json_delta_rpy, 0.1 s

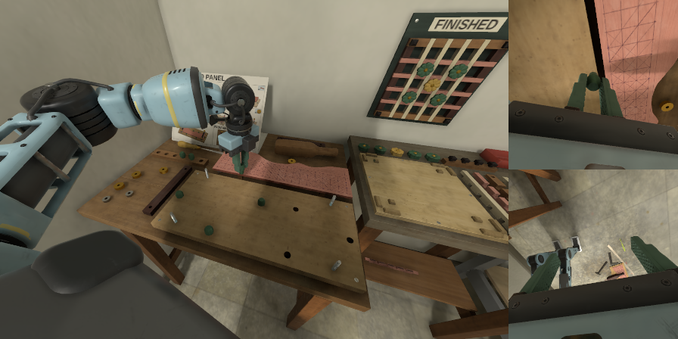R 379 -399 955, 0 0 -100, 1 -100 0, 110. L 549 268 891, -1 1 -100, 98 -21 -1, 21. Base. Head 29 41. Camera 215 40 1228, 66 36 -66, 48 -88 0

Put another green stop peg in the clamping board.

{"left": {"position": {"x": -2.7, "y": -22.9, "z": -2.0}, "grip": 0.00}}
